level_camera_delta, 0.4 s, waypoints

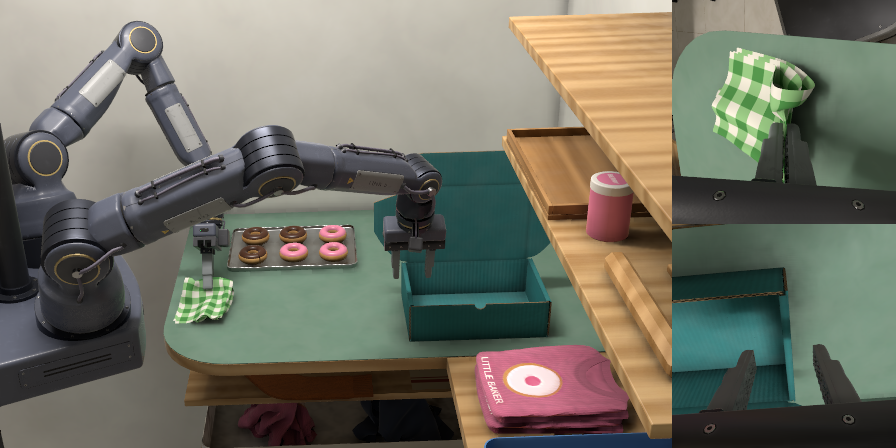R 124 864 1565, -1 97 26, -100 0 -3, 50. L -291 967 1711, 1 84 -54, -2 55 84, 2. Base. Camera 1000, -1 44 90, 100 2 0

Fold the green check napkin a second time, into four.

R500501499 L499510510500500500518 B500500500
